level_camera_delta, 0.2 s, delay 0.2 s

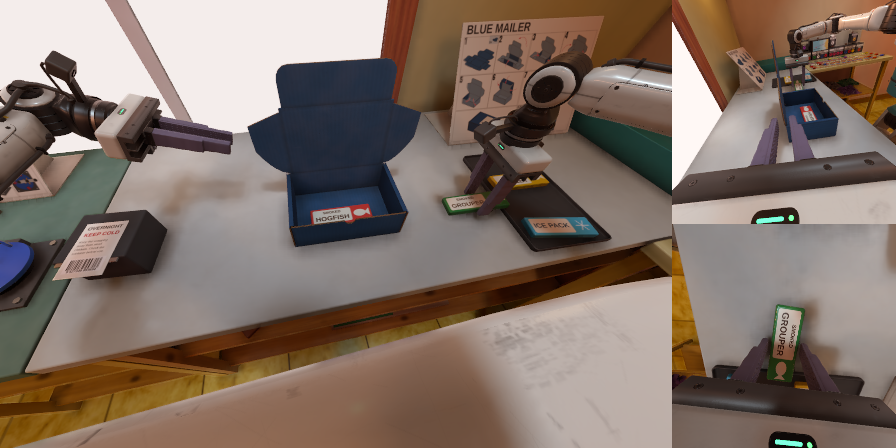R 340 401 365, 6 100 0, -11 0 99, 58. L -216 258 384, 94 31 13, 14 0 -99, 20. Base. Head -14 54. Camera 427, 0 81 59, 100 0 0

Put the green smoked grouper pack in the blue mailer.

R500510500500500500494 L500500500 B500500500 E499500
